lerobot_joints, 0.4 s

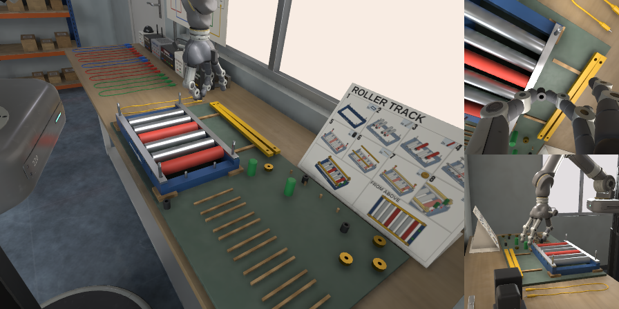R joints -30 52 30 84 -47 59 12, 474 489 979, 2 2 -100, 73 68 3, 12, tips 0 -19 175, 30 95 177, 0 16 178, -30 94 176. Torso joints 871. Base. Camera 341 -391 1363, 24 78 -58, 97 -24 8
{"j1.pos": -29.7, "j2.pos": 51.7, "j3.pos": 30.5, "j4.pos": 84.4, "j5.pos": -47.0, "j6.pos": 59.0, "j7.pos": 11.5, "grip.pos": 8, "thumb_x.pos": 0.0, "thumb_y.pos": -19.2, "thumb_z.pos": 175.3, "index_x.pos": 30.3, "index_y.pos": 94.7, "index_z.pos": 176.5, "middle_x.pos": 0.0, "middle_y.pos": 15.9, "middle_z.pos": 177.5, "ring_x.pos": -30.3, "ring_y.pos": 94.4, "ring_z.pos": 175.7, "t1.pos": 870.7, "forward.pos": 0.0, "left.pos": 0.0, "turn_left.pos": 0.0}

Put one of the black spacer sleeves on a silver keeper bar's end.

{"j1.pos": -41.1, "j2.pos": 56.2, "j3.pos": 28.8, "j4.pos": 72.9, "j5.pos": -47.3, "j6.pos": 65.5, "j7.pos": 16.9, "grip.pos": 0, "thumb_x.pos": 0.0, "thumb_y.pos": -8.9, "thumb_z.pos": 171.4, "index_x.pos": 30.3, "index_y.pos": 94.6, "index_z.pos": 176.6, "middle_x.pos": 0.0, "middle_y.pos": -0.5, "middle_z.pos": 170.5, "ring_x.pos": -30.3, "ring_y.pos": 95.2, "ring_z.pos": 175.5, "t1.pos": 870.7, "forward.pos": 0.2, "left.pos": 0.0, "turn_left.pos": 0.0}
